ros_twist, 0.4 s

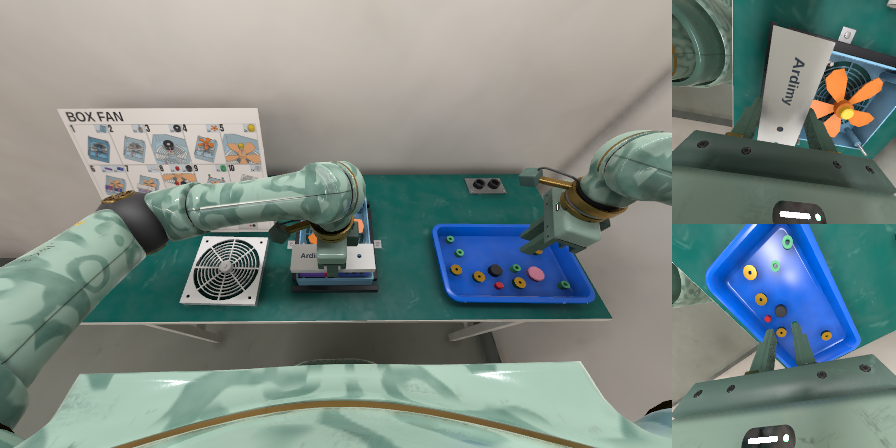R 366 -390 141, 0 0 -100, 91 -43 0, 23. L 356 0 109, 0 -1 -100, 100 -2 0, 56. Base. Camera 153 -1 564, 53 -1 -85, -2 -100 0

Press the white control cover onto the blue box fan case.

right_twist: {linear: {x: 0.000, y: 0.000, z: 0.000}, angular: {x: 0.00, y: 0.00, z: 0.00}}
right_gripper: {position: 0.023}
left_twist: {linear: {x: -0.002, y: -0.006, z: -0.006}, angular: {x: 0.00, y: 0.00, z: 0.00}}
left_gripper: {position: 0.046}
cmd_vel: {linear: {x: 0.000, y: 0.000}, angular: {z: 0.000}}
